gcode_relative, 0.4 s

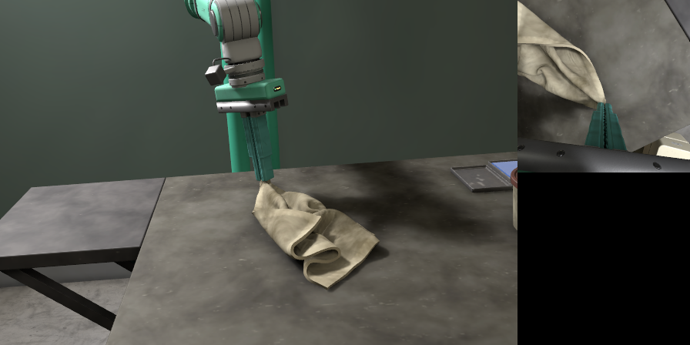R 92 -515 42, 14 1 -99, -99 -4 -14, 2. Camera 734 -1176 389, -66 66 -35, 73 68 -7

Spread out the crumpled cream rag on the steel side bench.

G91 G1 X-23.2 Y15.7 Z-18.0 A-0.1 B-0.1 C0.1 S14.3
